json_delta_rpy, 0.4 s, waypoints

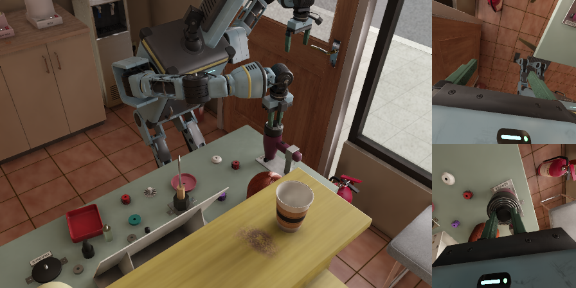R 534 93 1003, -1 0 -100, 20 98 0, 28. L 327 425 1156, 0 0 -100, 0 -100 0, 110. Base. Camera 1335 -890 1900, -59 50 -63, 64 77 2

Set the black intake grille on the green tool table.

{"right": {"position": {"x": 0.0, "y": 0.5, "z": 0.1}, "rotation": {"roll": 0.0, "pitch": 0.0, "yaw": 33.5}, "grip": 0.01}, "left": {"position": {"x": 0.0, "y": 0.1, "z": -0.1}}, "base": {"forward": 0.0, "left": 0.4, "turn_left": 0.0}}
